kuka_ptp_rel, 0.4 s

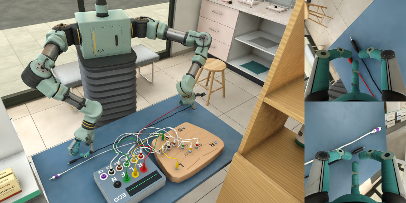R joints 90 26 -132 100 -147 90 3, 517 -272 33, 26 -47 -84, -55 -79 27, 20, tips 0 -18 132, 16 9 132, -16 9 133. L joints 86 54 -126 105 -136 104 29, 346 438 33, -32 44 -84, 95 16 -27, 20, tips 0 18 132, 15 -9 133, -16 -9 133. Torso joints 414. Base. Camera 1313 -240 929, -73 32 -61, 37 93 4

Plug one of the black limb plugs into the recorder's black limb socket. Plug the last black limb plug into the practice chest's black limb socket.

R: PTP_REL {A1 -1.47, A2 0.22, A3 0.03, A4 -2.27, A5 -0.26, A6 -1.16, A7 -0.03}
R: GRIP(18.5)
R: SET_thumb({thumb_x 0.0, thumb_y 2.1, thumb_z -0.7})
R: SET_index({index_x -1.6, index_y -1.0, index_z -1.1})
R: SET_middle({middle_x 1.9, middle_y -1.0, middle_z -0.4})
L: PTP_REL {A1 -1.21, A2 0.58, A3 -0.47, A4 0.10, A5 -1.19, A6 -1.49, A7 0.00}
L: GRIP(17.9)
L: SET_thumb({thumb_x 0.0, thumb_y -1.2, thumb_z 0.1})
L: SET_index({index_x -1.6, index_y 1.0, index_z -1.1})
L: SET_middle({middle_x 2.9, middle_y 1.1, middle_z -1.1})
